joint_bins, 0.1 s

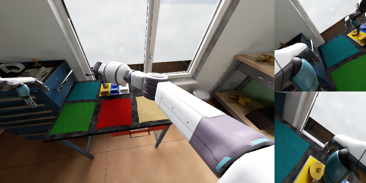R joints 97 -2 -82 48 41 -61 57, 943 183 851, 0 0 -100, 100 5 0, 67, tips 21 14 153, 30 101 155, 6 101 155. L joints 40 64 0 114 58 -80 21, 657 491 1025, 0 0 -100, -100 0 0, 103, tips 22 4 153, 30 -119 155, 6 -120 154. Torso joints 465. Base. Head -10 45. Camera 204 -14 1427, 70 -12 -71, -17 -99 0

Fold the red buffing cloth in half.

132 132 126 137 131 123 131 138 128 130 128 128 126 128 128 126 128 129 126 125 132 126 127 131 181 128 125 128 128 130 128 128 131 128 127 128 128 128 128 128
